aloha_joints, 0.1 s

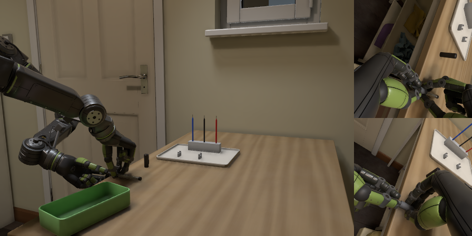R joints 86 0 -119 59 -54 30 144, 526 113 14, -1 0 -100, 24 97 0, 5, tips 13 34 124, 22 55 125, 4 54 124, -11 43 56, -22 42 51. L joints 39 27 -89 104 -23 -94 -127, 487 116 9, 99 -16 0, -11 -68 73, 2, tips 15 -39 124, 24 -55 125, 6 -56 125, -10 -41 60, -22 -40 54. Torso joints 369. Base. Camera 929 -666 317, -27 95 -17, 96 27 -2
[0.676, 0.472, -1.555, 1.807, -0.405, -1.633, -2.213, 0.02, 0.015, -0.039, 0.124, 0.024, -0.055, 0.125, 0.006, -0.056, 0.125, -0.010, -0.041, 0.060, -0.022, -0.040, 0.054, 1.502, 0.004, -2.071, 1.026, -0.942, 0.529, 2.512, 0.06, 0.013, 0.034, 0.124, 0.022, 0.055, 0.125, 0.004, 0.054, 0.124, -0.011, 0.043, 0.056, -0.022, 0.042, 0.051, 0.369, 0.000, 0.000, 0.000]

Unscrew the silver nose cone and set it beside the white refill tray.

[0.629, 0.586, -1.427, 1.925, -0.279, -1.384, -2.003, 0.00, 0.016, -0.047, 0.122, 0.023, -0.053, 0.124, 0.006, -0.051, 0.124, -0.010, -0.042, 0.058, -0.021, -0.041, 0.053, 1.479, 0.002, -2.071, 1.012, -0.943, 0.527, 2.496, 0.00, 0.019, 0.066, 0.110, 0.021, 0.039, 0.119, 0.005, 0.043, 0.118, -0.011, 0.043, 0.056, -0.022, 0.042, 0.051, 0.369, 0.000, 0.000, 0.000]
